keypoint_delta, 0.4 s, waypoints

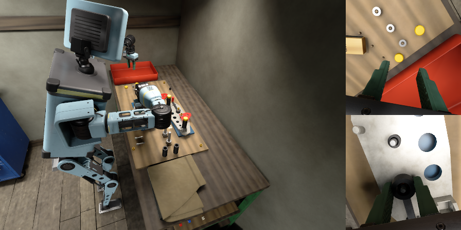R -131 827 911, 0 100 0, 93 0 38, 31. L -271 700 1318, 0 100 1, -86 0 51, 42. Base. Camera 903, 6 67 74, 100 -9 0

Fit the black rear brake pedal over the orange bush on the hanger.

R499510500528500511473500488 B500500500
